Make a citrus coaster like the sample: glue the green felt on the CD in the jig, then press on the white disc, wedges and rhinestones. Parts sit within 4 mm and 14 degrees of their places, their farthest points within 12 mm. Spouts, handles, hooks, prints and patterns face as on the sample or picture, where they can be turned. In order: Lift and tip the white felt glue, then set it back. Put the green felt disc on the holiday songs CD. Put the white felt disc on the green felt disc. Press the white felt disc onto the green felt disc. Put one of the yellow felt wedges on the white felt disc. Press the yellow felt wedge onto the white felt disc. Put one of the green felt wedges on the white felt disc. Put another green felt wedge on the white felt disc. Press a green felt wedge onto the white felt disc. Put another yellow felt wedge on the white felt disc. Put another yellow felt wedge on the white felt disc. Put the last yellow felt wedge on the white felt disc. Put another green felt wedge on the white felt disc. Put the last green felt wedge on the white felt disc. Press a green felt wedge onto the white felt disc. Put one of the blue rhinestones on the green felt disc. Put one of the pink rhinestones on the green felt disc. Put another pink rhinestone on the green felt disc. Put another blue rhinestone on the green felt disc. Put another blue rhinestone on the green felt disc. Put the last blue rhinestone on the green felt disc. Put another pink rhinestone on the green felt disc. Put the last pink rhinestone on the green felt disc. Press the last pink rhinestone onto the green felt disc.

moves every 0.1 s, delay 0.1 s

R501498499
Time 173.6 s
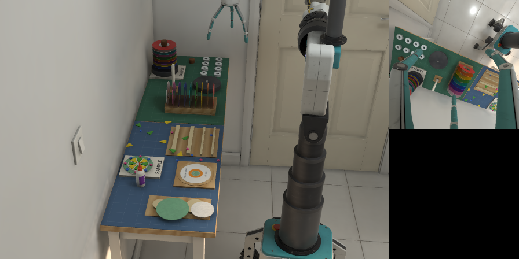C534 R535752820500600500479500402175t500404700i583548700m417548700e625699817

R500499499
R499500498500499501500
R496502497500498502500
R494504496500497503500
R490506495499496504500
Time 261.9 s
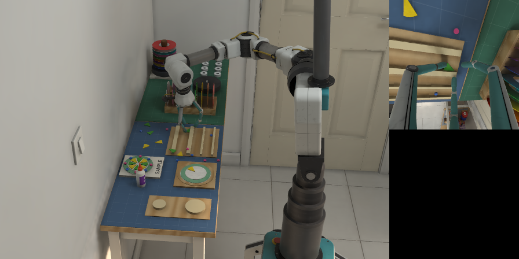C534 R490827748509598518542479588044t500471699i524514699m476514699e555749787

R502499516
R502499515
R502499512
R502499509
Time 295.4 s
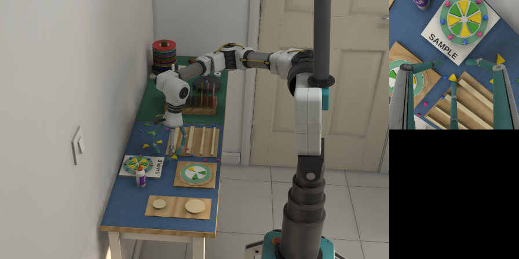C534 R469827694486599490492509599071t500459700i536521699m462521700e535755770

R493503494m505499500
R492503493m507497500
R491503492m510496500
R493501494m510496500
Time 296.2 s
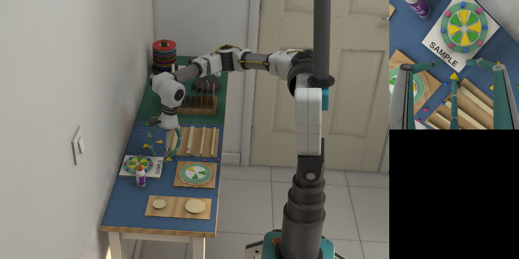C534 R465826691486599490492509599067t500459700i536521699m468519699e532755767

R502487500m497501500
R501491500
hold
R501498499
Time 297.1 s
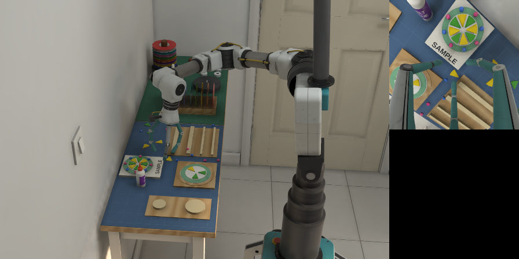C534 R466821692486598490492509599070t500459700i536521699m464520699e532753768

R501490499
hold
R500497499
hold
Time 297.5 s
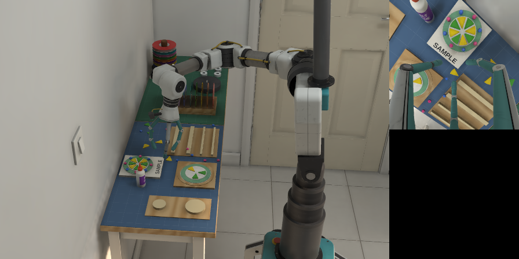C534 R466818692486598490492509599070t500459700i536521699m464520699e532752768

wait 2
Rt500497501i502501501m497502501
Rt500484503i514508503m486508503
Rt500465503i530518503m469518503
Rt500459500i540523499m461523499
Rt500464497i532519497m468519497
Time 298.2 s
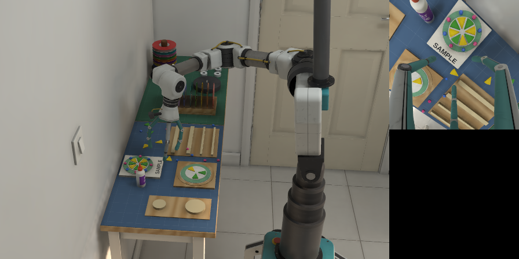C534 R466818692486598490492509599123t500431703i558534703m441534703e532751768

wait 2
Rt500498499
hold
R501499499500501500500t500505500i496497500m505497500
R501500499t500511500i491494500m510494500
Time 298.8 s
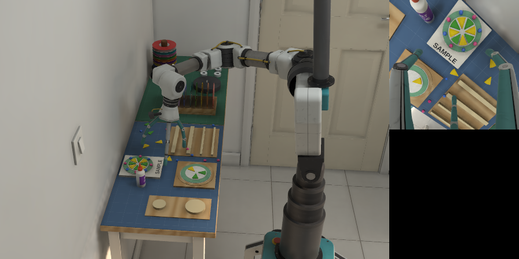C534 R466818692486598490492509599175t500404699i583548700m417548700e532751768

Rt500512500i491494500
R501500499500501500500t500511499i491495499m509495499
Rt500512500i491495500m509495500
Rt500512500i491495500m509494500
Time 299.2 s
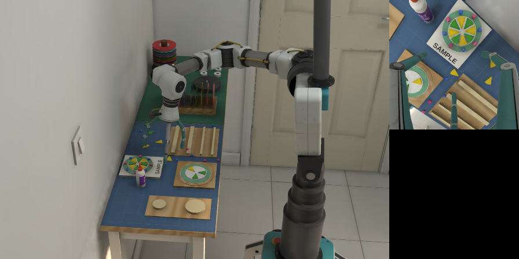C534 R466819692486598490493509599153t500418699i572541700m428542700e532752768

R501499499t500513500i490494500m510494500
R501500500501501499500t500512500i491495500m510494500
R501501500t500512500i490495500m510494500
R501501499501501499500t500512500i490494500m510494500
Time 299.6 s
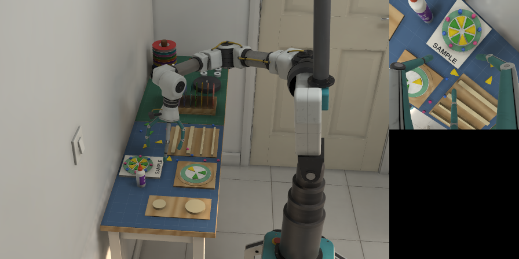C534 R466819692486599490494509599122t500435699i560534700m441534700e532752768

R502502499500502499500t500512500i490494500m510494500
R502502499500502499500t500512500i490494500m510494500
R502502500501502499500t500512498i490494500m510494500
R502502499501502499500t500512488i490494500m510494498
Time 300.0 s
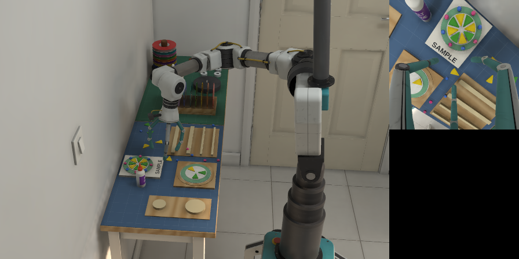C534 R466820692487599491496509600092t500450699i547527700m454527700e531752767

R502503499501503499500t500512478i490494490m510494488
R502504499501503499500t500512472i489494479m510494478
R502505500501503498500t500511481i490494470m510494472
R502505500501504498500t500510491i491495478m509495480
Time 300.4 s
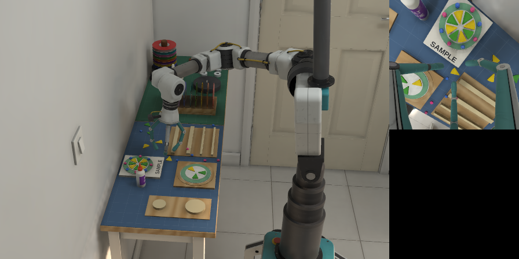C534 R467821692488599492499507600057t500468676i532518689m469518687e531753767

R503506500501505497500t500509498i492495489m509495490
R503507500501505498500t500505500i492495498m508496498
R503507500501505497500t500505500i495498500m505498500
R503508500501505497500i496498500m504498500
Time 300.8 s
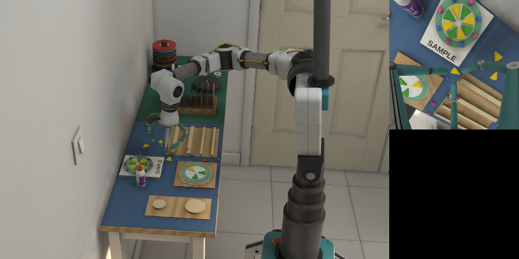C534 R468824693491599494505506600031t500480667i520511668m480511667e530754766

R503508500502505497500t500503499i497499499m503498499
R503509501502506497500t500507496i491494495m509495495
R503508501502506497500t500501499i498499499m501499499
R503509501502506497500t500498502i501500502m499501502
